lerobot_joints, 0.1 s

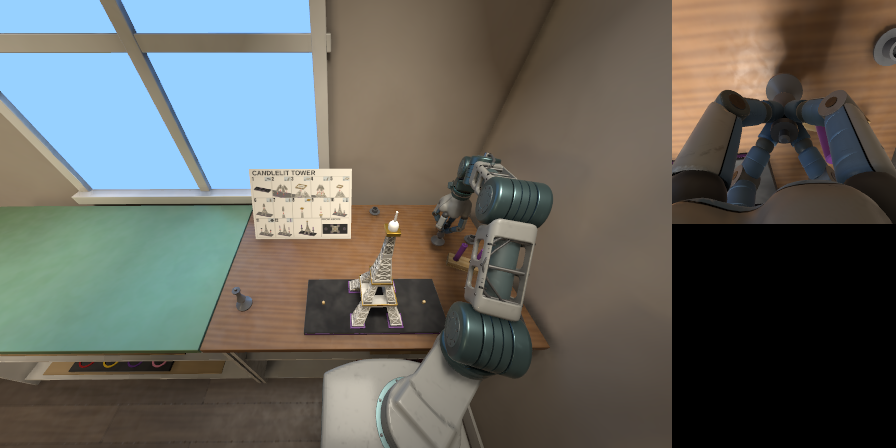R joints 47 -31 39 75 0 66 126, 625 -256 126, 0 0 -100, -80 -61 0, 7, tips 0 -13 155, 14 0 155, 0 13 155, -13 0 156. Torso joints 580. Base. Head 0 45. Camera 22 163 754, 70 0 -71, 0 -100 0
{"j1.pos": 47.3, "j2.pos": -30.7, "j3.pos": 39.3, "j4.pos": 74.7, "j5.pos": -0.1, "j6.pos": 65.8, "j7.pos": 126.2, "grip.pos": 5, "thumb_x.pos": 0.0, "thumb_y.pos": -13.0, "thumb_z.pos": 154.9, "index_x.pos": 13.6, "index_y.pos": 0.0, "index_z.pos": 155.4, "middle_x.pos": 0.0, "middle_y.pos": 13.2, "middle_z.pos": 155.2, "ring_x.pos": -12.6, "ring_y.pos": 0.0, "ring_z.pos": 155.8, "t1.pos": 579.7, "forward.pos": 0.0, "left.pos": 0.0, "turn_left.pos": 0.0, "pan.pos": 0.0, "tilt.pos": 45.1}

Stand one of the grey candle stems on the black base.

{"j1.pos": 51.7, "j2.pos": -37.7, "j3.pos": 30.7, "j4.pos": 87.8, "j5.pos": 0.3, "j6.pos": 61.8, "j7.pos": 116.5, "grip.pos": 0, "thumb_x.pos": 0.0, "thumb_y.pos": 18.0, "thumb_z.pos": 131.9, "index_x.pos": -32.0, "index_y.pos": 0.0, "index_z.pos": 112.9, "middle_x.pos": 0.0, "middle_y.pos": -31.4, "middle_z.pos": 113.7, "ring_x.pos": 33.1, "ring_y.pos": 0.0, "ring_z.pos": 112.3, "t1.pos": 579.7, "forward.pos": 0.1, "left.pos": 0.0, "turn_left.pos": 0.0, "pan.pos": 0.1, "tilt.pos": 45.2}
